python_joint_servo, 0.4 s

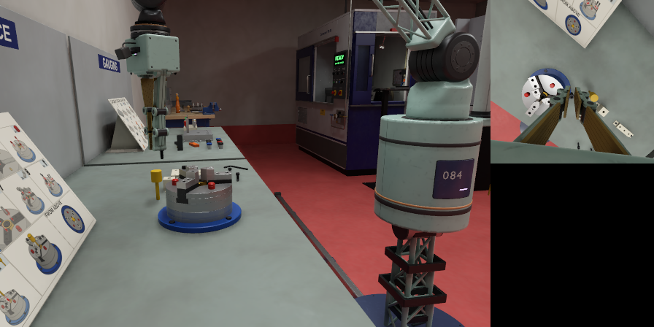R joints 82 44 91 -1 44 -24, 140 -848 185, -1 -2 -100, -85 -53 1, 12. Torso joints 219. Camera 977 -755 307, -96 15 -22, 15 99 -1
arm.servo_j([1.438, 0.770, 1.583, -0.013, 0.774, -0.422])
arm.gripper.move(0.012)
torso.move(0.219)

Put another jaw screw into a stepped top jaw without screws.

arm.servo_j([1.334, 0.728, 1.667, -0.004, 0.748, -0.592])
arm.gripper.move(0.000)
